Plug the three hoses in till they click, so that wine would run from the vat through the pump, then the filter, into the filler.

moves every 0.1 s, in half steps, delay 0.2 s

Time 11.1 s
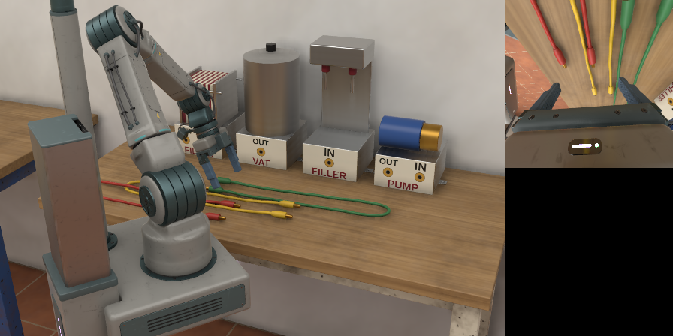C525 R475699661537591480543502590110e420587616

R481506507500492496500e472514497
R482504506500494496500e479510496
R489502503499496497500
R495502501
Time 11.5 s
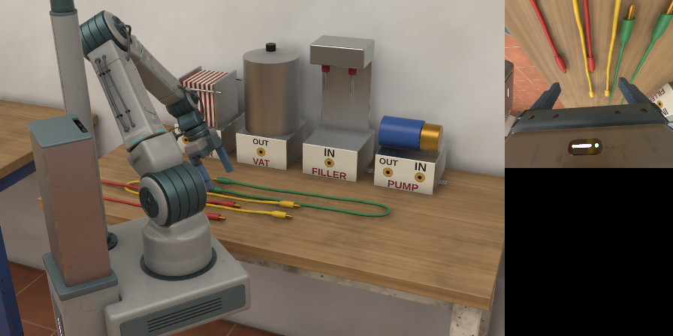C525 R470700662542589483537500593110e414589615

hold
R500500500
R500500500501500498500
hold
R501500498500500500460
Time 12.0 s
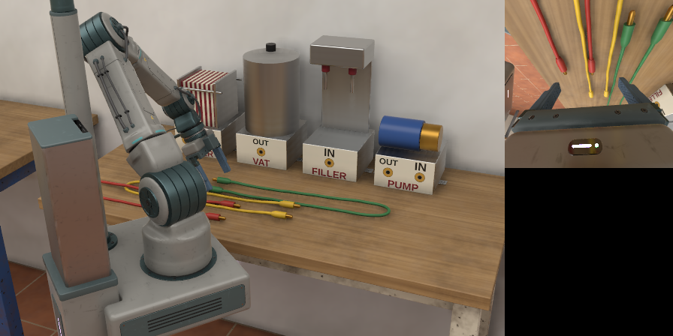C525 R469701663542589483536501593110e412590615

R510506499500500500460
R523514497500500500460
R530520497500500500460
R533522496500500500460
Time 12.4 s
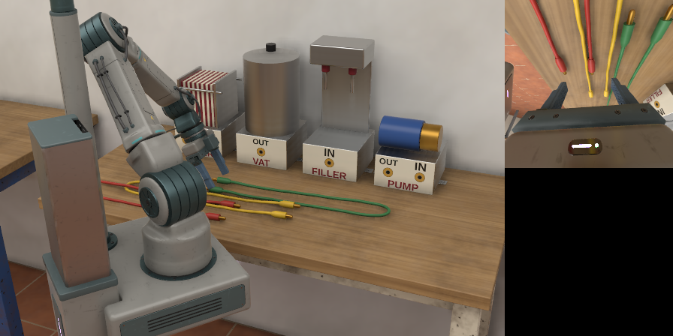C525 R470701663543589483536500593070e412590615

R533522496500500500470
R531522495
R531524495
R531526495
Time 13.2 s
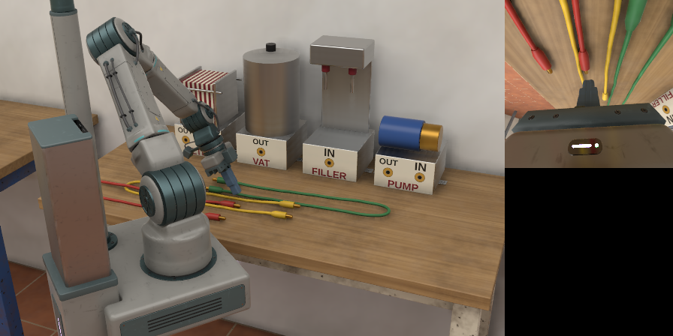C525 R482711661543589483536500593000e418595624

R515532495
R512526496
R507514497
R504506498
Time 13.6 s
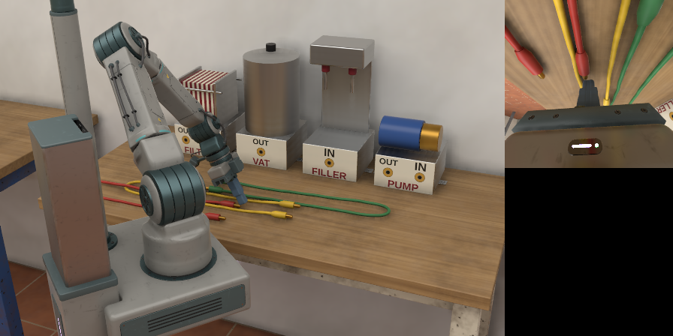C525 R486718660543589483536500593000e420599629

hold
hold
R500498500500500500527
hold
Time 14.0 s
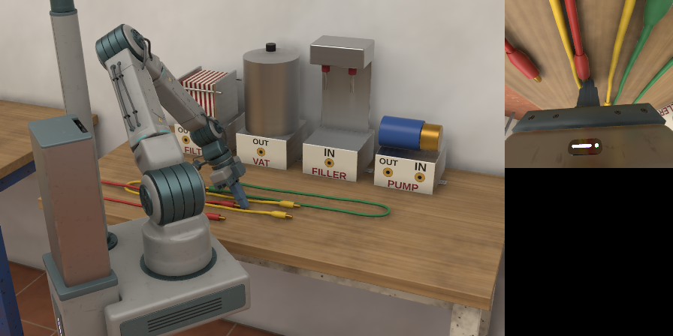C525 R487720659543589484536500593000e421600630

R500500500
hold
hold
R487500502
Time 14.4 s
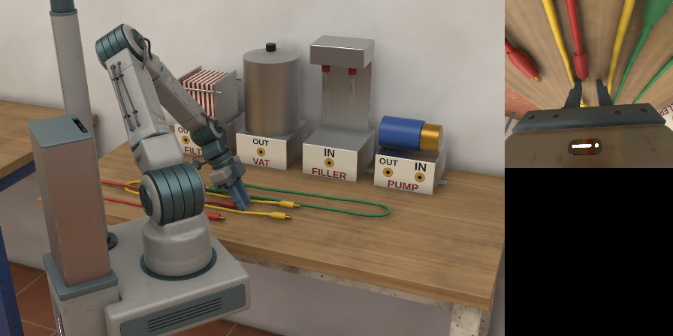C525 R487720660543589484536500593027e420600630

R470500503
R457500509
R457500514
R463500515
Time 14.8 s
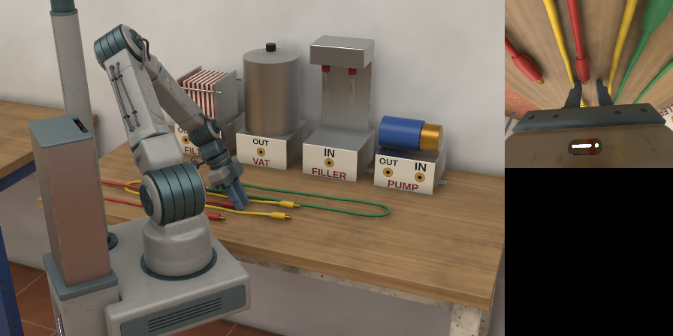C525 R484720660543589483536500593027e419600629

R470500510
R482500506
R492500502
hold
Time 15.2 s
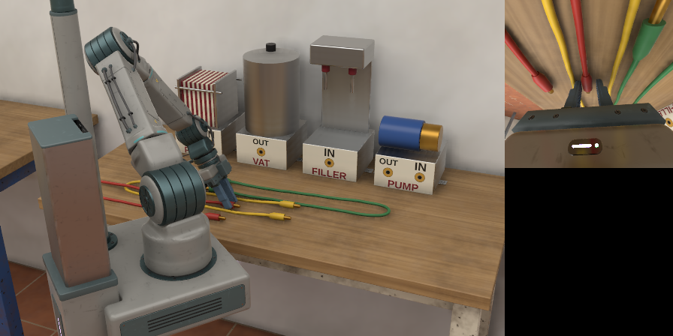C525 R476720662543589484536500593027e414601628

R500500500
R500500500500500500473
hold
hold
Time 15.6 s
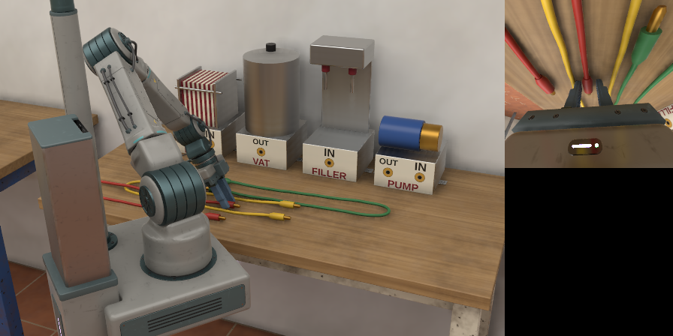C525 R475720663543589484536500593027e414602627

hold
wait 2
R497474505500496500500
R492446514500488500500
R483420527502474501500
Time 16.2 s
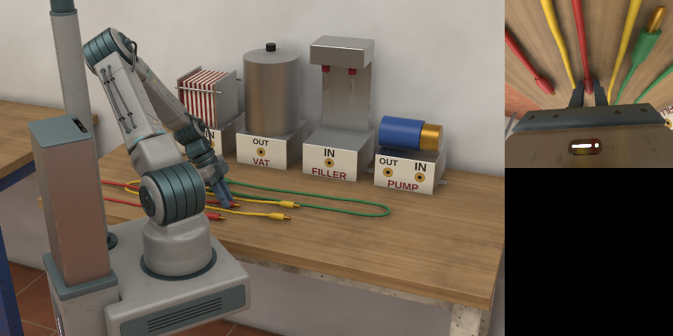C525 R475720663543589483535500593017e414602627

R473414540500460500500
R460428562500452500500
R446450577500450500500
R437476588500450500500
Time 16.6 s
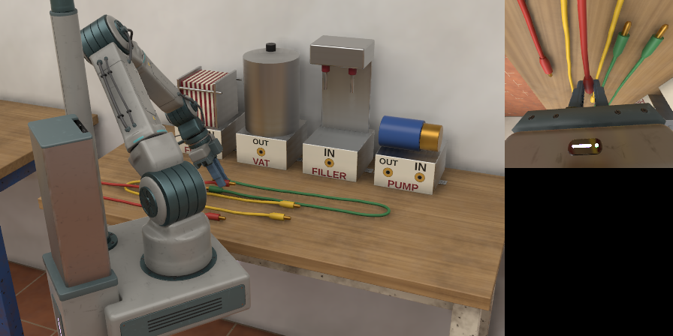C525 R471704669545589493515500599017e414592619

R434492593500450500500
R431500594500450500500
R431500594500450500500
R432500592502450501500
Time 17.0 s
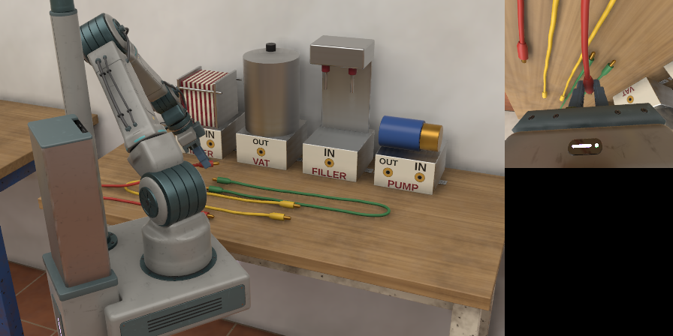C525 R458699687545589509480500598017e413591616

R431500594501450503500
R431500594501450503500
R430500593500450500500
R434504593502450501500
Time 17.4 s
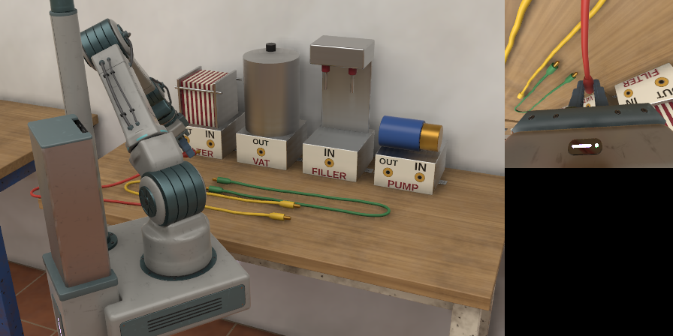C525 R444699707539589524447501585017e413595621

R440510595502450501500
R456520600501450503500
R471530597499452502500
R493534580500464500500
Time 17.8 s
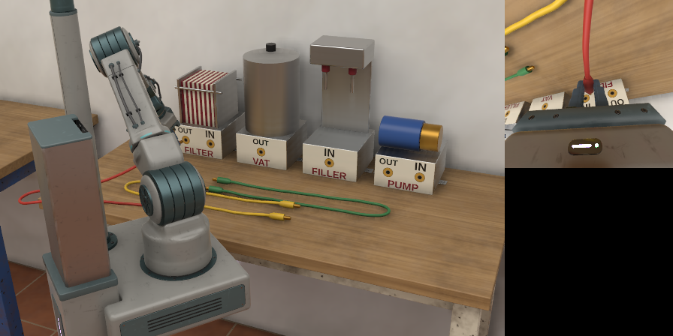C525 R431701726529589536421500561017e417601629

R506530555502478501500
R507518527502490501500
hold
hold
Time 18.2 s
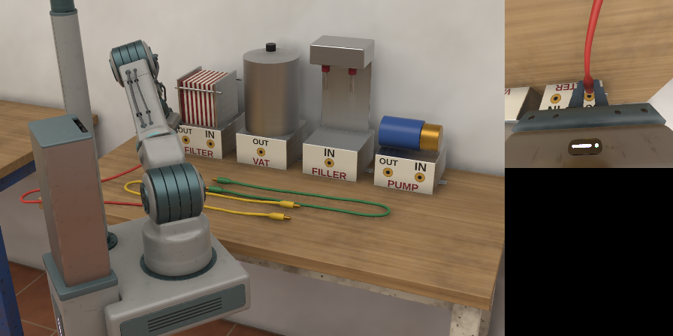C525 R430707741520589541409500543017e424611639

hold
hold
hold
R506504506
R512508512
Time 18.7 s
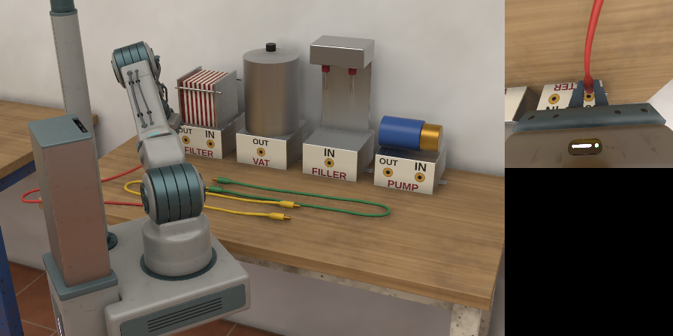C525 R430707741519589542409500542017e425612640

R516510517
R514508516
R512506514
R511504516
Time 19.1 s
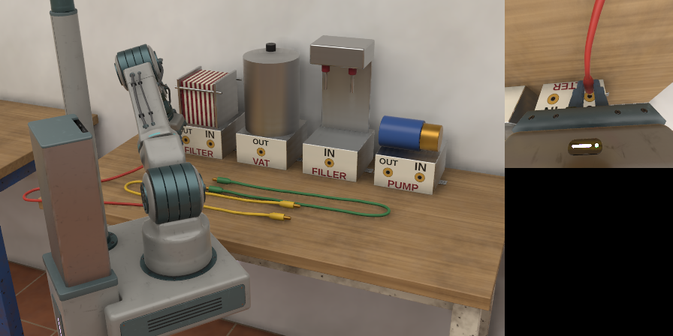C525 R432709744520589541409500542017e427614641

R510500518
R507498519
R507498519
R511500521
